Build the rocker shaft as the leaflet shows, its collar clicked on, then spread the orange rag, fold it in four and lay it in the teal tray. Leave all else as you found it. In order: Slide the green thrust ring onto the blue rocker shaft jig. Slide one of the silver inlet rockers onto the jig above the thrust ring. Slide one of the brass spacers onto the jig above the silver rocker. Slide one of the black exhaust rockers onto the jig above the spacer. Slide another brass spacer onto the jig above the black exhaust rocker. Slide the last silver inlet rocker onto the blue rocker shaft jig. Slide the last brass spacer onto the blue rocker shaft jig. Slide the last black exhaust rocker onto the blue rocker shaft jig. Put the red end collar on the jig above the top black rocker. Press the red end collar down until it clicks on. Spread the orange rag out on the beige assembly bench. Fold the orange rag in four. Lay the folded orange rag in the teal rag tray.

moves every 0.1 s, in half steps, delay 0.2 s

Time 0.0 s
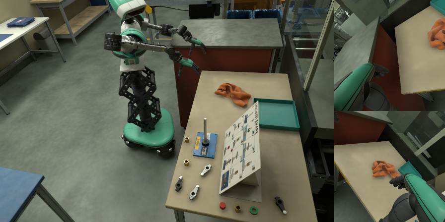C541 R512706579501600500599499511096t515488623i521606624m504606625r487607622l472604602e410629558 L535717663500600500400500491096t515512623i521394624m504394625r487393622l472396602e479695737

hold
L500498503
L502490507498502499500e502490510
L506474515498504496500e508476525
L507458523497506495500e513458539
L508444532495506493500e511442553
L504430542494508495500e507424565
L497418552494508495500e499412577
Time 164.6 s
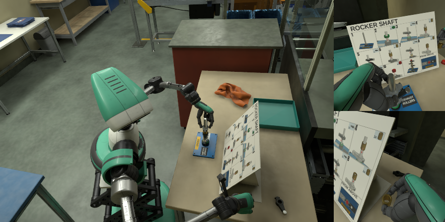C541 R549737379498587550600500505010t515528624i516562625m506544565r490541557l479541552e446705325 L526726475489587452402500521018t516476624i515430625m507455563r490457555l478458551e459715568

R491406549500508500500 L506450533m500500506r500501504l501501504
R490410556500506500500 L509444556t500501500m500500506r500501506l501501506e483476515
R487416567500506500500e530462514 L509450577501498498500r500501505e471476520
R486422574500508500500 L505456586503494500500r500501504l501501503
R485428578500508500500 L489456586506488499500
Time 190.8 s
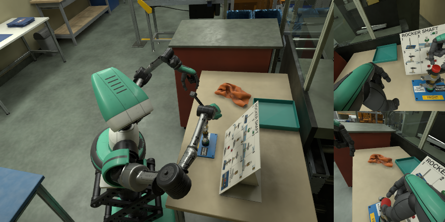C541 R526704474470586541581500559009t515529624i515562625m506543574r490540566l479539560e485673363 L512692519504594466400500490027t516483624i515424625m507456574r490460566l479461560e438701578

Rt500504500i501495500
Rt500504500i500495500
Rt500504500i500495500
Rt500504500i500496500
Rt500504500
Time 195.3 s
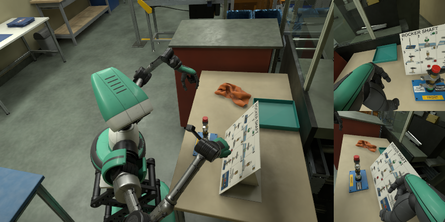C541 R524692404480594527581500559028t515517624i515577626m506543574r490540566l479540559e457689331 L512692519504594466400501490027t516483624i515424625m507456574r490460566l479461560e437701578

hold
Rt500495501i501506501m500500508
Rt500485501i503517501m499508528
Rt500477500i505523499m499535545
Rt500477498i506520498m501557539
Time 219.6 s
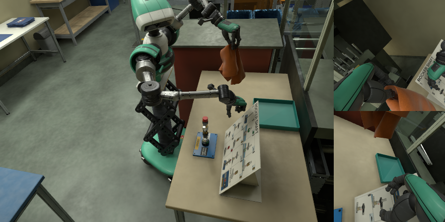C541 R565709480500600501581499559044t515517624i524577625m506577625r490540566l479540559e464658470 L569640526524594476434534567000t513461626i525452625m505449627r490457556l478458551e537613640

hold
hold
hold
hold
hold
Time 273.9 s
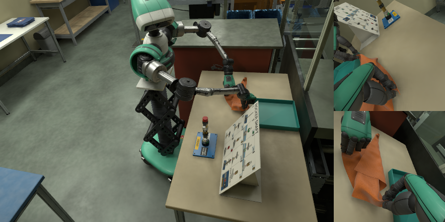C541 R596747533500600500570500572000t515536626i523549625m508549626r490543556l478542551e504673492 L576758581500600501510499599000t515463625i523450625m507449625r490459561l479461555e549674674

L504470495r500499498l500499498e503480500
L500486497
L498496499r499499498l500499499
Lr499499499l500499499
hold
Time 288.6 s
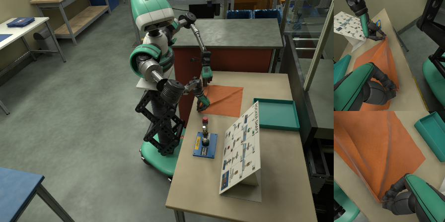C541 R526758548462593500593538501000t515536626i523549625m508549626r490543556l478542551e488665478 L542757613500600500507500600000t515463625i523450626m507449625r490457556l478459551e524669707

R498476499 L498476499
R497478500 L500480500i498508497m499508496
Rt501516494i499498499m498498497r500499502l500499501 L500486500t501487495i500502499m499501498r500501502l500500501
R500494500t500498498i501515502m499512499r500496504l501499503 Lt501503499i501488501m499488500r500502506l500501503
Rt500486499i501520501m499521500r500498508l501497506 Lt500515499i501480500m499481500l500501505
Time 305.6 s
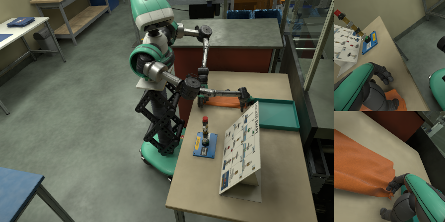C541 R598760544501600500556499583041t515521624i524577625m506576625r490540566l479540559e511683505 L529761565500600501517499599040t515483625i524427625m506427625r490460566l478461559e549681665

Ri500500501m500498501 Lt501497500
Ri500500501m500498501
Ri501500500m500498501 Lt501497500
Ri501499500 Lt501497500
R495510496t500497500i501503500m500502500 L500500497t501501500i500497500m500497500
R490494484498500506500t500491500i500510500m500509500 L495480483t500508500i500491500m500491500
R486474473t500486500i500517499m500516500 L491458470498502499500t500515499i500486500m500486500
R492450475497502503500t500484500i500520498m500521499 L493442471498500499500t500518499i500484500m500484500
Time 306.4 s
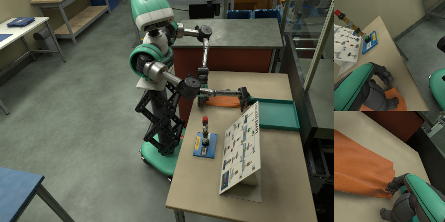C541 R598760544501600500556499583042t515519624i524576626m507575626r490540566l479540559e511683505 L529761565500600501517499599041t515481625i524425625m506425625r490460566l478461559e549681665

R493438487499504502500i500509499m500511499 L497438485499496502500t500511500
R487442500500516503500i500501501m500502500 L512444504499484502500
R480452509502528504500i500497501e479454460 L528454520499472504500
R471464513503532505500e479454462 L542466531501466506500
R469472513503532505500 L548472533501464506500
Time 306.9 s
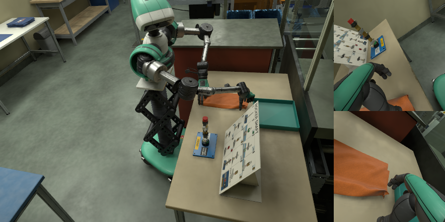C541 R595748540498600500562501578077t515502625i524594625m507593625r490540566l479540559e507676497 L529746561499600500510500600076t515499624i524408625m506408625r490460566l478461559e551676664

R466480514503532505500 L550478533501464506500
R465482515505532504500 L551484536501464506500
R463486517505530504500 L552488537499464504500e486490543
R463488517505530504500 L553492540499464504500
R463492517503530503500e487470487 L553494540498464506500
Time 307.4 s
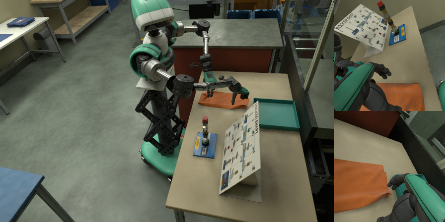C541 R586741544495600504582502557076t515501624i524592625m507593626r490540566l479540559e501665488 L542740570494600499477500597076t515499624i524408625m506408625r490460566l478461559e547674676

R463494517504528501500e486474489 L554494538498464506500
R461496517506528502500 L554496538497464503500
R462494515505530504500 L552494537497464503500
R462498515503530503500 L551498539497464503500
R463498517504530501500 L554498538497464503500
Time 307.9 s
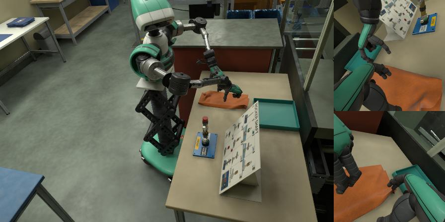C541 R576739548495599510594501534076t515501624i524592625m507593626r490540566l479540559e497658484 L556739580491599494446500584076t515499624i524408625m506408625r490460566l478461559e543673686

R462498515504528501500 L553498540496464505500
R463496517504528501500 L552496537496464505500
R465498515504526501500 L548498536497466503500
R470498512504524501500 L542498531497470500500
R482498506503514500500e497500497 L525498517497482500500
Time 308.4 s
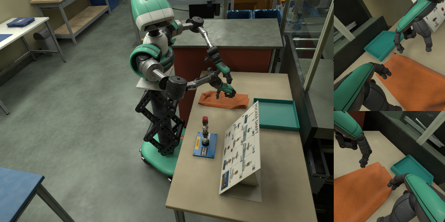C541 R566739553497599515600502509076t515501624i524592625m507592626r490540566l479540559e492661481 L570738589490599487422500562076t515499624i524408625m506408625r490460566l478461559e538673693

hold
hold
hold
R502524504506506499500 L495518478497500500500
R504548508510514498500 L491540457492500501500e517522470
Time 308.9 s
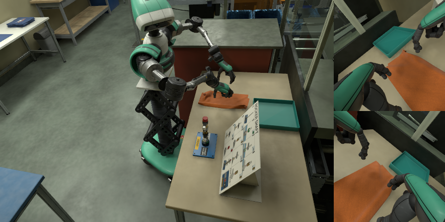C541 R563738554499599517600501500076t515501624i524592625m507592626r490540566l479540559e491662480 L575738593491598485415500553076t515499624i524408625m506408625r490460566l478461559e537673695

R505570507514518496500 L489566447487502503500
R505576504515520491500 L491576451485500503500
R502568504 L492574468489500501500
R500548503504504498500 L496558486
R500536500501502498500 L497546497
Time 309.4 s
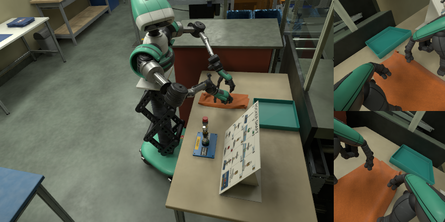C541 R564753556505596526599499487076t515501625i524592625m507592626r490540566l479540559e492672482 L573752581488596476415503553076t515499624i524408625m506408625r490460566l478461559e540680688

R497534500e505514507 L499536502
R499520502e506506505 L500522500
Re503504503
hold
Lt500499500
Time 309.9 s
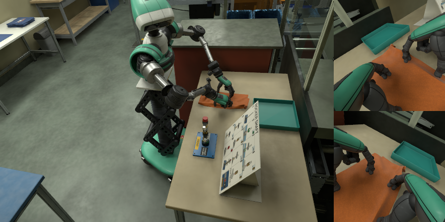C541 R565760556507596527599497486076t515501624i524592625m507592625r490540566l479540559e492678483 L572761581489596475416504553077t515500624i524408625m506408625r490460566l478461559e539687685

R498510499t500502500i500498500m499497500 Lt500497500i500503500m500503500
R498512499t500504500i500495500m499495500 L500506500t500495500i500506500m500505500
R498514499501500506500t500505500m500495501 L500508500497498500500t500494500m500505500
Ri500495500m500494501 Lt500494500i500506500m500505500
Rt500505500i500495500 Lt500494500i500506500m500505500
R496514499t500505500i500495500 Lt499493500i500505500m500505500
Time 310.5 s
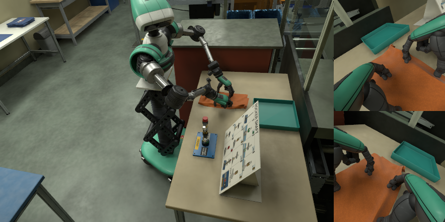C541 R565760556507596527599497486072t515502624i524588625m507591624r490540566l479540559e492678484 L572761581489596475415504553071t515498624i524413625m506412625r490460566l478461559e539687685

Rt499505500i500495500m499495501 Li500505500m500505500
Rt499505500i500495500 Lt499493500i500505500m500505500
Rt499505500i500495500m499500501 L502508501t499493500i500505500m500505500
Rt499505500i500495500 Lt499493500i500505500m500505500
Rt500505500i500495500 Lt498494500i500505500m500505500
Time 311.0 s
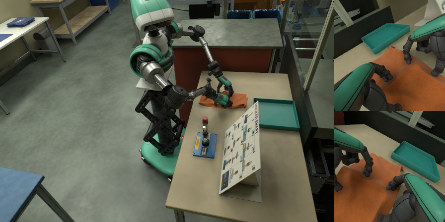C541 R565760556507596527599497486063t516507624i524580625m508589625r490540566l479540559e492678484 L572761580489596474415504553059t516494624i524421625m506418625r490460566l478461559e539687685

Rt500505500i500495500 Lt498494500i500505500m500505500
Rt499505500i500495500 Lt498494500i500505500m500505500
Rt499505500i500495500 Li500505500m500505500
Rt499505500i500494500 Lt499494500i500505500m499505500
Ri500494500 Li500505500m499505500
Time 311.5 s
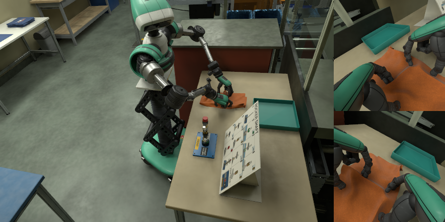C541 R565760556507596527599497486056t516511624i524572625m508590624r490540566l479540559e492678484 L572761580489596474415505553046t516488624i524429625m507425625r490460566l478461559e539687685

Rt499505500i500494500 Lt499495501i500506500m500505500
Ri500494500 Lt499495501i499506500m500505500
Rt499505500i500494500 Lt499495500i499506500m500505500
Rt499505500i500494500 Lt499494500i500507500m500505500
Ri500494500 Lt498493500i500507500m500506500
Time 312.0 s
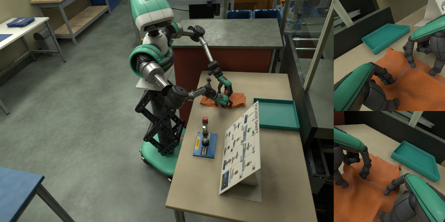C541 R565760556506596527599497486048t516514624i524563626m508590624r490540566l479540559e492678484 L572761580489596474415505553034t516483625i524436626m507431625r490460566l478461559e539687685

Rt499505500i499493500 Lt498494500i500507500m499506500
Rt499505500i499493500 Lt498493499i500508499m499506499
Rt499505500i499492499 Lt499492499i500509498m499506499
Rt500506500i500492498 Li499508498m500506499
Rt500506500 Lt500495500i499503499m500505500
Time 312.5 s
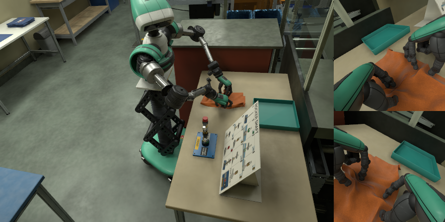C541 R565760556506596527599497486041t515517625i524554627m508590625r490540566l479540559e493678484 L572760580489596473415505553019t516475625i525445627m507437626r490460566l478461559e539687685

Rt500507500 Lt499494500m500505500
Rt499507500 Lt499494500m499505500
Rt499507500 Lt499493500m499501500
Rt499508499 Lt500493499
Rt499509499 Lt500492499
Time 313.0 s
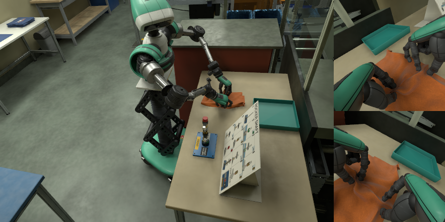C541 R565760556506596527599498486032t516521625i524547625m508590625r490540566l479540559e493678484 L572760580489596473415505553008t515469625i525448626m507443626r490460566l478461559e539688685

R500516497t499508499 Lt500493498i498504499m500504499
Rt499506500 Lt501487496i497508497m500508497r500500497l501500498
Rt499505500 Lt501481493i497511496m499511496
Rt499505500 Lt502480493i497511496m499510496r500500497l501500497
Rt499507499 Lr500500497
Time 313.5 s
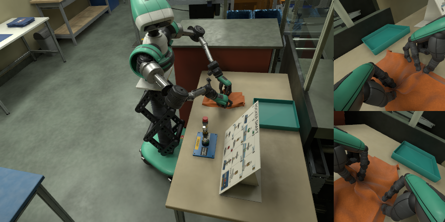C541 R565760556506596527599497486024t516529625i524547625m508590625r490540566l479540559e493678484 L572760580489596473415505553005t515465625i524447626m507443626r490460565l479461559e539688685

Rt499507499 Li497511496r500500497l500500498
Rt499507499 Lr500500497l500500498
Lr500500497l500500498
Rt499506498i499497499m498497500 Li497511496m499509496l500499498
Rt500512496i498494498m498494500r500500498l500500499 Lr500499497l500499498
